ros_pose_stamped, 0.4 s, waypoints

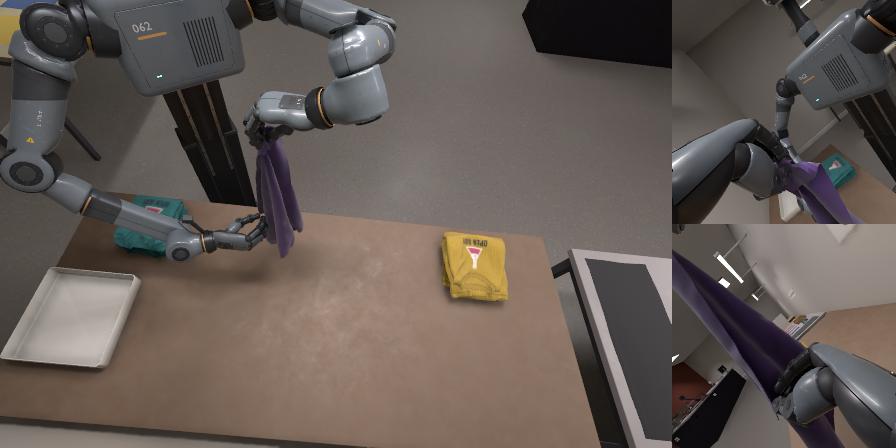R 420 7 270, -43 89 -14, 90 44 1, 5, tips 17 36 123, 24 57 124, 6 58 124, -13 53 121. L 466 59 625, -24 -29 -93, 61 70 -38, 0, tips 16 -45 120, 25 -59 124, 6 -58 123, -13 -54 121. Base. Camera 908 -82 1085, -39 30 -87, 50 86 7
right_pose: {position: {x: 0.4202, y: 0.0072, z: 0.2701}, orientation: {x: -0.401, y: -0.642, z: -0.349, w: 0.553}}
right_gripper: {position: 0.0052}
right_thumb: {thumb_x: 0.0169, thumb_y: 0.0362, thumb_z: 0.1232}
right_index: {index_x: 0.0244, index_y: 0.0573, index_z: 0.1242}
right_middle: {middle_x: 0.0056, middle_y: 0.0585, middle_z: 0.1243}
right_ring: {ring_x: -0.0131, ring_y: 0.0529, ring_z: 0.1213}
left_pose: {position: {x: 0.4658, y: 0.0586, z: 0.6250}, orientation: {x: -0.343, y: -0.920, z: 0.180, w: 0.066}}
left_gripper: {position: 0.0000}
left_thumb: {thumb_x: 0.0165, thumb_y: -0.0453, thumb_z: 0.1201}
left_index: {index_x: 0.0246, index_y: -0.0586, index_z: 0.1239}
left_middle: {middle_x: 0.0056, middle_y: -0.0580, middle_z: 0.1234}
left_ring: {ring_x: -0.0132, ring_y: -0.0538, ring_z: 0.1212}
base: {forward: 0.0000, left: 0.0000, turn_left: 0.000}

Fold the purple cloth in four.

right_pose: {position: {x: 0.4199, y: 0.0073, z: 0.2703}, orientation: {x: -0.401, y: -0.642, z: -0.349, w: 0.553}}
right_thumb: {thumb_x: 0.0172, thumb_y: 0.0366, thumb_z: 0.1227}
right_index: {index_x: 0.0244, index_y: 0.0574, index_z: 0.1242}
right_middle: {middle_x: 0.0056, middle_y: 0.0581, middle_z: 0.1240}
right_ring: {ring_x: -0.0133, ring_y: 0.0536, ring_z: 0.1213}
left_pose: {position: {x: 0.4658, y: 0.0586, z: 0.6252}, orientation: {x: -0.343, y: -0.920, z: 0.179, w: 0.065}}
left_thumb: {thumb_x: 0.0205, thumb_y: -0.0621, thumb_z: 0.1124}
left_index: {index_x: 0.0236, index_y: -0.0443, index_z: 0.1181}
left_middle: {middle_x: 0.0056, middle_y: -0.0519, middle_z: 0.1206}
left_ring: {ring_x: -0.0132, ring_y: -0.0537, ring_z: 0.1212}
